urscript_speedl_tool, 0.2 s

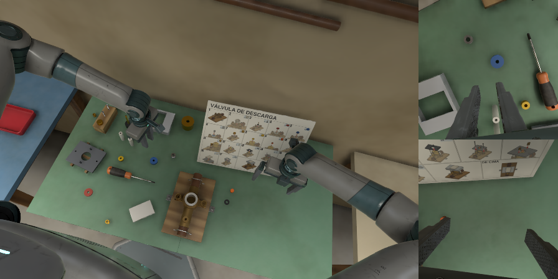R 327 888 268, 0 100 0, 93 0 -37, 128. L -157 913 437, 0 100 0, -44 0 -90, 28. Base. Camera 1037, 9 89 45, 100 -10 0

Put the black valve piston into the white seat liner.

speedl(in_tool([0.000, 0.000, 0.000, 0.00, 0.00, 0.00]), a=5) # right
rq_move(0) # right
speedl(in_tool([-0.223, -0.098, 0.004, 0.00, 0.00, 0.00]), a=5) # left
rq_move(200) # left
set_base([0.000, 0.000, 0.00])
